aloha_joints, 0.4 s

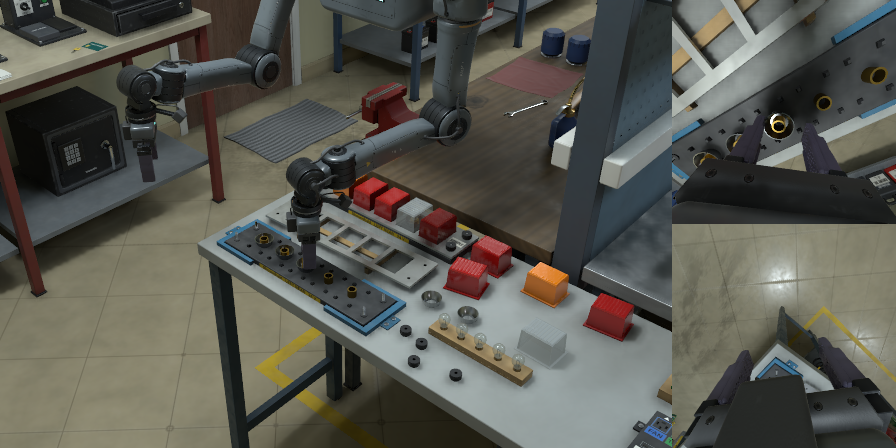R joints 20 1 -2 87 5 -107 35, 540 -246 208, 0 0 -100, -63 -78 0, 94. L joints -3 1 -17 91 -2 -88 -22, 398 135 59, 0 0 -100, 64 77 0, 53. Torso joints 668. Base. Camera 1418 1213 1154, -59 -58 -56, -69 72 -1
[-0.047, 0.015, -0.294, 1.587, -0.028, -1.535, -0.377, 0.56, 0.350, 0.017, -0.038, 1.511, 0.093, -1.862, 0.617, 1.00, 0.668, 0.000, 0.000, 0.000]

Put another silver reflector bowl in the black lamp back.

[-0.119, 0.003, -0.041, 1.703, -0.115, -1.582, -0.543, 0.62, 0.350, 0.017, -0.038, 1.512, 0.093, -1.862, 0.617, 1.00, 0.668, 0.000, 0.000, 0.000]
